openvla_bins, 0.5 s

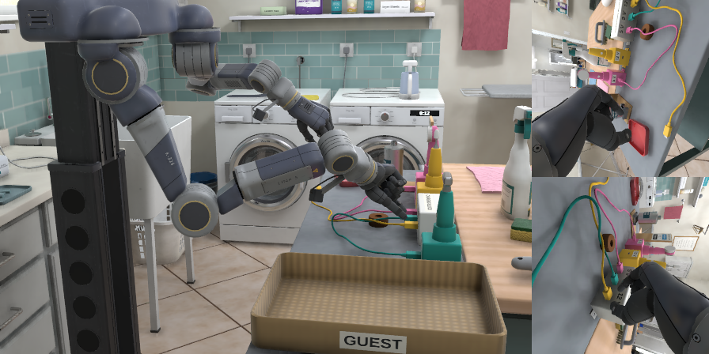R 294 74 1362, 72 69 8, 13 -26 96, 10, tips 17 33 123, 15 71 126, 6 45 63, -10 43 56, -22 42 51. L 147 -90 1690, 31 67 67, -81 -18 55, 16, tips 15 -25 124, 15 -69 126, 6 -43 74, -10 -41 66, -21 -39 59. Base. Camera 517, -2 -96 -27

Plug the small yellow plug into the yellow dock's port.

66 101 68 140 171 156 39 127 125 129 128 127 128 128 127 135 128 127 134 128 127 133 126 169 155 152 74 96 40 128 128 128 128 128 128 128 128 128 128 128 128 128 128 128 128 128 128
